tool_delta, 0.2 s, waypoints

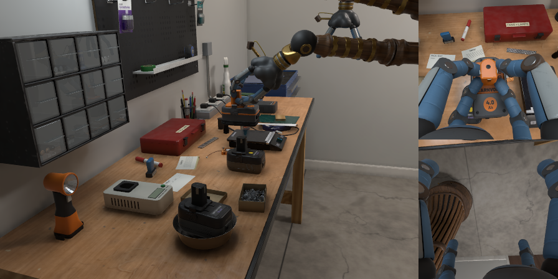R 567 170 1590, -5 100 2, 93 4 36, 195, tips 0 -110 179, 109 0 179, 0 109 179, -109 0 179. L 93 265 1241, -72 63 30, -13 -55 83, 31, tips 0 28 178, 23 -5 176, 4 -23 177, -27 3 177. Camera 520, -1 32 95, 100 5 0

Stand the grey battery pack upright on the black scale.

R500500500500500500500 L460535512497497504485t501477487i481520489m482526484r528483482
